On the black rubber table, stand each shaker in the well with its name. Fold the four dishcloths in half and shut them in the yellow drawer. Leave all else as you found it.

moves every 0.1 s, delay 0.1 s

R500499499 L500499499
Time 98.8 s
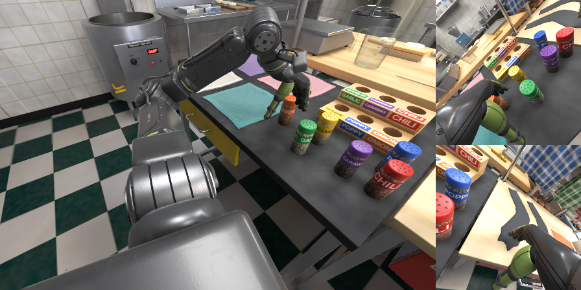C544 R613588281500600500594500535096t515488623i521606624m504606625r487607622l472604602e602566200 L548574361499600500406499465096t515512623i521394624m504394625r487393622l472396602e462564360 E569544

R499497499 L500497499
R499493499e500494501 L499493499e500495500
R499487499e500488501 L499486499e500490500
R500481499e500483501 L500481498e500484500
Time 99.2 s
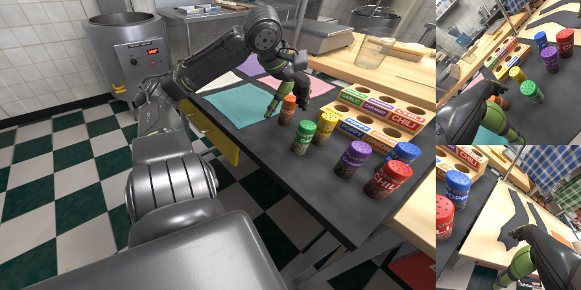C544 R613588281500600500594500535096t515488623i521606624m504606625r487607622l472604602e602566200 L548573361499600500406499465096t515512623i521394624m504394625r487393622l472396602e462564360 E569544

R500477499e500479501 L500477498e500479500
R500475499e500477501 L500475499e500478500
R499476498e500478501 L499475499e500479500
R499479498e500480501 L499478499e500481500
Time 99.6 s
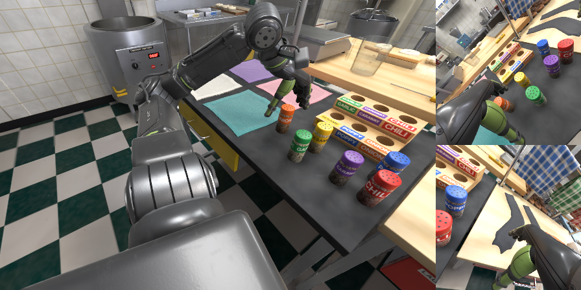C544 R613587281500600500594500535096t515488623i521606624m504606625r487607622l472604602e602565200 L548572361499600500406499465096t515512623i521394624m504394625r487393622l472396602e462563360 E569544

R499481499e500481501 L499481498e500482500
R500483499e500483501 L500483498e500485500
R500484499e499485501 L500484499e500487500
R500480498e500482501 L499479499e500483499
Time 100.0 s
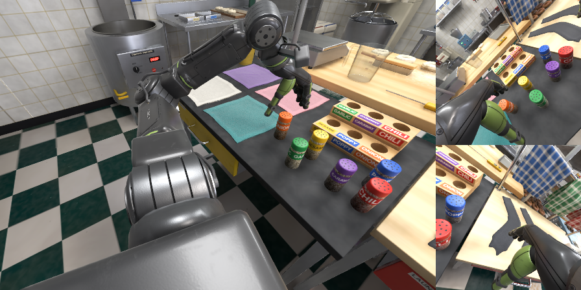C544 R613587281500600500594500535096t515488623i521606624m504606625r487607622l472604602e602565200 L548572361499600500406499465096t515512623i521394624m504394625r487393622l472396602e462563360 E569544

R499479499e500479501 L499478499e500481500
R499480499e500481501 L499480498e500482500
R499482498e500483501 L500482498e500483500
R499483499e500484501 L500483499e499484499
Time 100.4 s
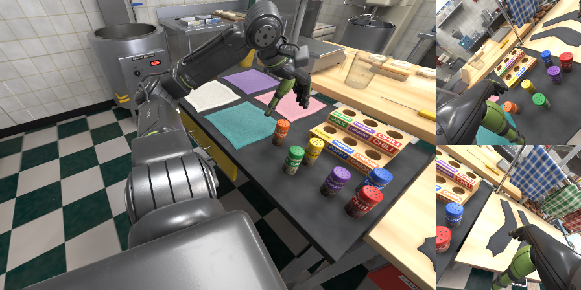C544 R613586281500600500594500535096t515488623i521606624m504606625r487607622l472604602e602565200 L548572360499600500406499465096t515512623i521394624m504394625r487393622l472396602e462562360 E569544

R500481499e500482501 L499480499e499483499
R500479499e500480501 L499479498e500481499
R499478498e500479501 L499478498e500480500
R499480498e500481501 L500480499e500483500
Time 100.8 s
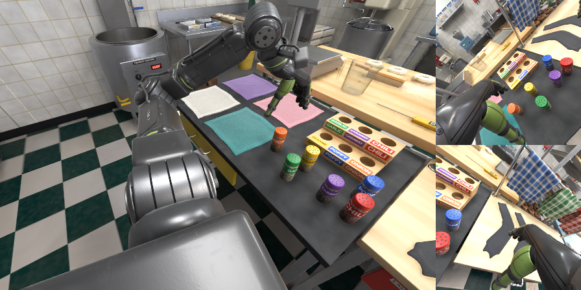C544 R613587281500600500594500535096t515488623i521606624m504606625r487607622l472604602e602565200 L548572360499600500406499465096t515512623i521394624m504394625r487393622l472396602e462563360 E569544

R499481498e500481501 L499480499e501483500
R499481499e500482501 L499481499e500483499
R499484499e499484500 L499484498e500486499
R499490499e499488500 L500489498e500491500
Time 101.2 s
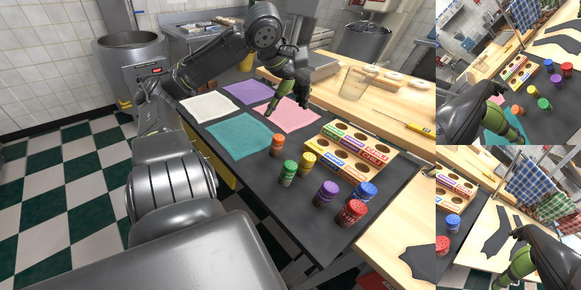C544 R613588281500600500594500535096t515488623i521606624m504606625r487607622l472604602e602566200 L548573361499600500406499465096t515512623i521394624m504394625r487393622l472396602e462564360 E569544

Le501498500
hold
hold
hold
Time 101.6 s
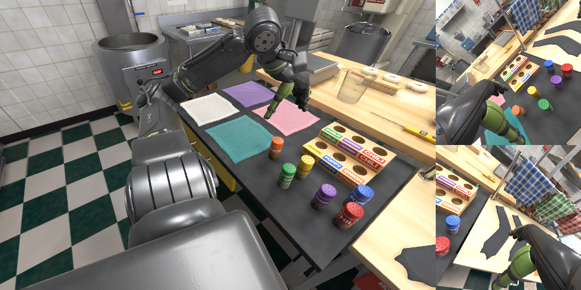C544 R613588281500600500594500535096t515488623i521606624m504606625r487607622l472604602e602566200 L548574360499600500406499465096t515512623i521394624m504394625r487393622l472396602e462565360 E569544

hold
E496500
E477502
E446505
E411508
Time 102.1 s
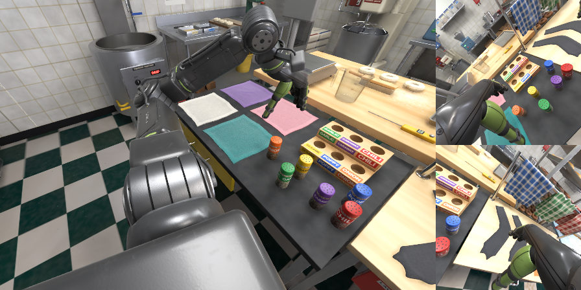C544 R611588287500600500592500540096t515488623i521606624m504606625r487607622l472604602e603566205 L542573363499600500408499461096t515512623i521394624m504394625r487393622l472396602e456565358 E566544

E386511
E376512
E384511
E409508
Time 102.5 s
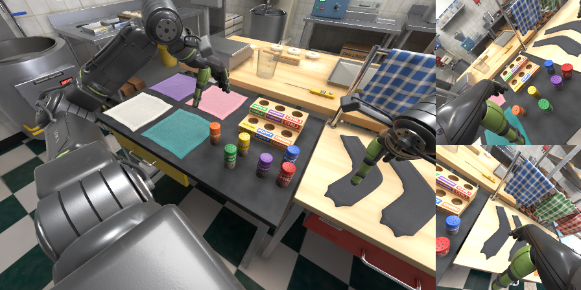C547 R574588331500600500564500577096t515488623i521606624m504606625r487607622l472604602e605565255 L479573367500600499436499423096t515512623i521394624m504394625r487393622l472396602e404564324 E540547

E445505
hold
hold
hold
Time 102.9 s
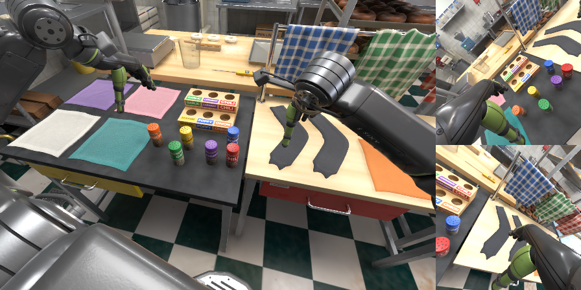C548 R548587346500600500543500590096t515488623i521606624m504606625r487607622l472604602e596565280 L446572358500600499457499410096t515512623i521394624m504394625r487393622l472396602e385564298 E525548

hold
hold
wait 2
B501504501
B502511504
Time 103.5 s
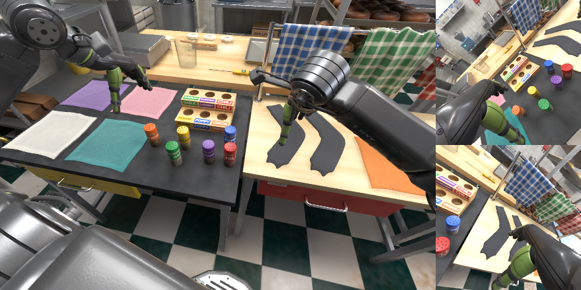C548 R547587346500600500542500591096t515488623i521606624m504606625r487607622l472604602e596565281 L446572358500600499457499410096t515512623i521394624m504394625r487393622l472396602e384564298 E525548

B504519506
B505526509
B506533511
B507539513
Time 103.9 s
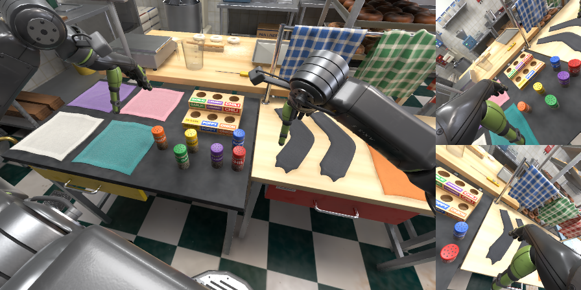C548 R547587347500600500542500591096t515488623i521606624m504606625r487607622l472604602e595565281 L445572358500600499457499410096t515512623i521394624m504394625r487393622l472396602e383564298 E525548

B508544514
B509549516
B509552518
B509555519
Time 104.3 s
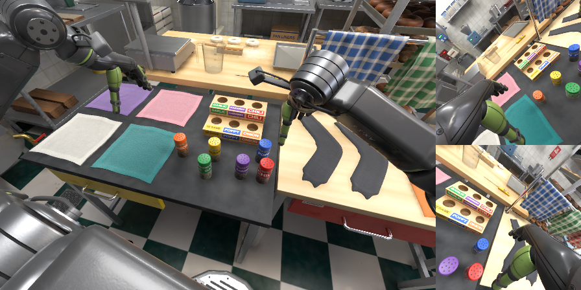C548 R547587347500600500542500591096t515488623i521606624m504606625r487607622l472604602e595565281 L445572358500600499457499410096t515512623i521394624m504394625r487393622l472396602e384564297 E525548

B510557519
B511559519
B510559519
B510558519
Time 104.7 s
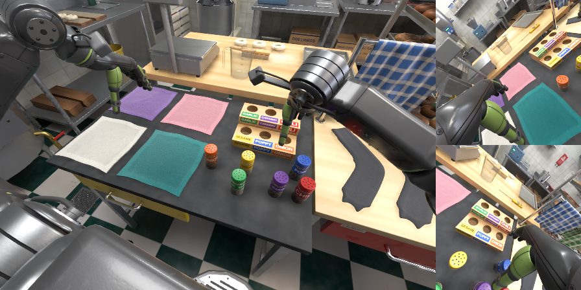C548 R547587346500600500542500591096t515488623i521606624m504606625r487607622l472604602e596565280 L446572358500600499457499410096t515512623i521394624m504394625r487393622l472396602e384564297 E525548

B510555519
R502498497 B510553518
B509550517
B508545515
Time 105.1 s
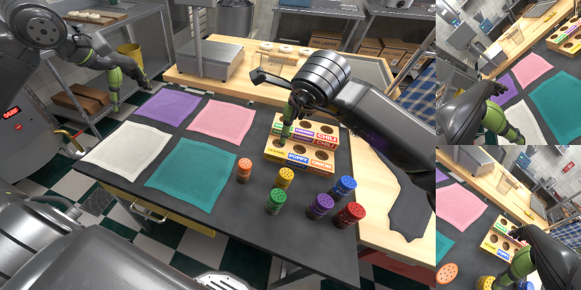C548 R548587346500600500542500591096t515488623i521606624m504606625r487607622l472604602e597565280 L446572357500600499457499410096t515512623i521394624m504394625r487393622l472396602e385563297 E525548

B507540513
B506534511
B505527509
B504520507
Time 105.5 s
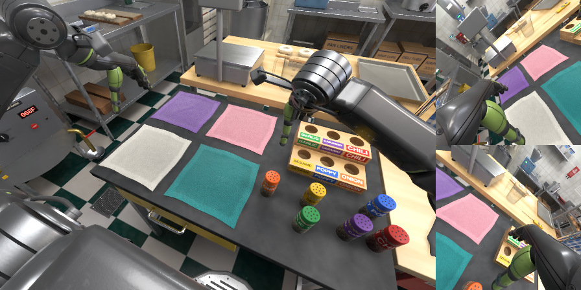C548 R548587346500600500542500591096t515488623i521606624m504606625r487607622l472604602e598565279 L446572357500600499457499410096t515512623i521394624m504394625r487393622l472396602e385563297 E525548

B503513505
B501506502
hold
hold
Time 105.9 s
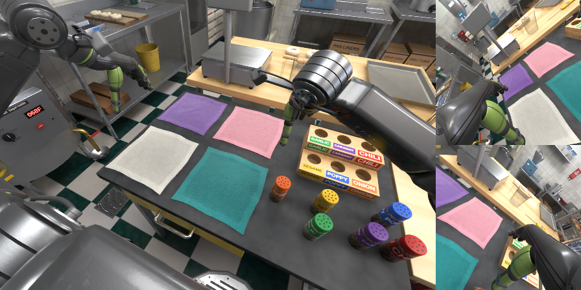C548 R548587346500600500542500591096t515488623i521606624m504606625r487607622l472604602e597565279 L446572357500600499457499410096t515512623i521394624m504394625r487393622l472396602e385563297 E525548

hold
hold
hold
hold
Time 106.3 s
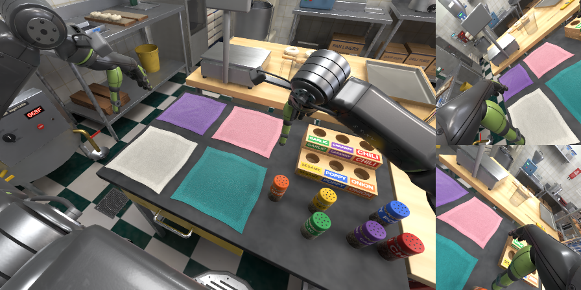C548 R548587346500600500542500591096t515488623i521606624m504606625r487607622l472604602e596565280 L446572358500600499457499410096t515512623i521394624m504394625r487393622l472396602e384564297 E525548

hold
hold
hold
hold
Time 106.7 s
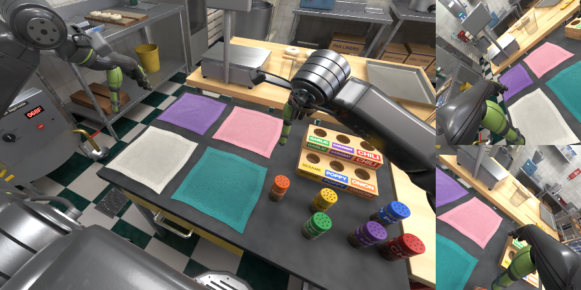C548 R548587346500600500542500591096t515488623i521606624m504606625r487607622l472604602e596565280 L446572358500600499457499410096t515512623i521394624m504394625r487393622l472396602e384563297 E525548

R500499499i501500500m501500500r500484501l500495502 L500499499
Ri502500500r500456492l502471507
Ri502500500m502500500r502439465l506443491
Rr503454448l507443463
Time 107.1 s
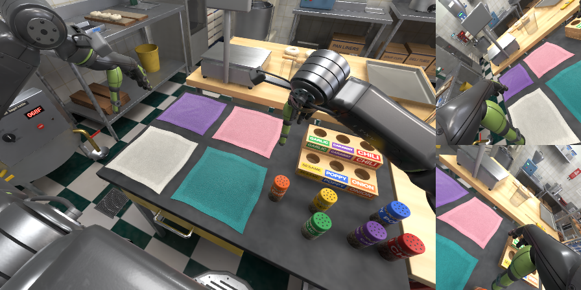C548 R548587346500600500542500591096t515488623i523605624m505606625r488559610l474570608e596565280 L446572358500600499457499410096t515512623i521394624m504394625r487393622l472396602e384564297 E525548

Rl504469455
Rl501493468
Rl500500490
R501499498t500503501i500496501m500496500r500501496l501500496
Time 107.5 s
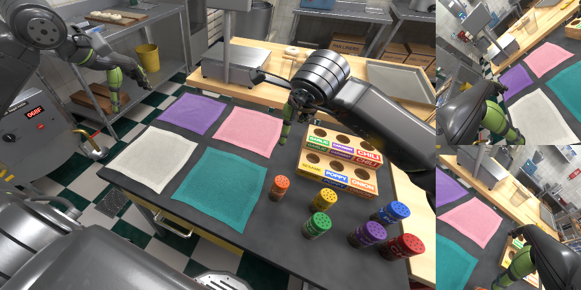C548 R548587346500600500542500591096t515488623i523606624m506606625r490539570l479538562e596565280 L446572358500600499457499410096t515512623i521394624m504394625r487393622l472396602e384564297 E525548

R501505490t500506502i500494502m500497501r500501496l501501498e507496496
R501512479t500502501i500496501m500498500l500501498e513493492
R503517470t500505501i500495500m500496500e521490486
R503521464500501500500t500508500i501494499m500493499e520497485
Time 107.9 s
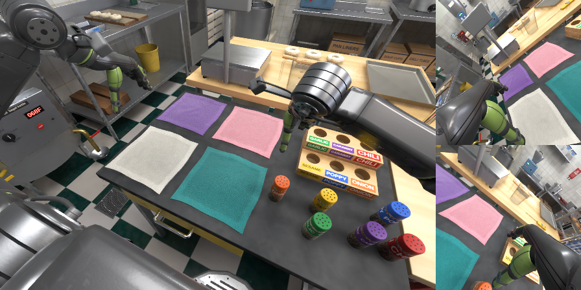C548 R548592339500600500542500591094t515492624i523599626m506602626r490540566l479539560e602562276 L446572358500600499457499410096t515512623i521394624m504394625r487393622l472396602e384564297 E525548

R502523464t500512500i501490499m500489499e517500486
R502525466t500509500i500496500m500488500e515500487
R502524473i500494500m500494500
R501524482t500501498i500498500m500499500
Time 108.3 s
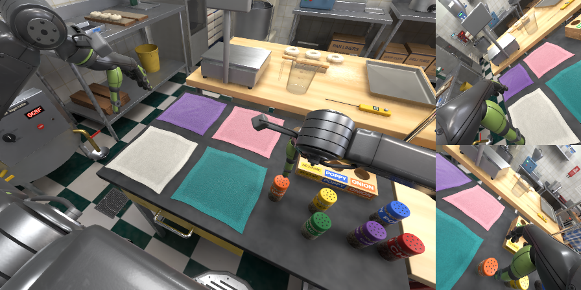C548 R549602326500600501543499590071t515504625i524591625m506589625r490540566l479539560e608563271 L446572358500600499457499410096t515512623i521394624m504394625r487393622l472396602e384563298 E525548

R501523490t500505500i500492500m500494500r500500499l500500499
R501521495t500501500i500499500m500498500r499500500l501500500
R500513497t500508500i500496500m500496500r500500499l500500499
Rt499500500i500502500m500501500r500500501l500500501
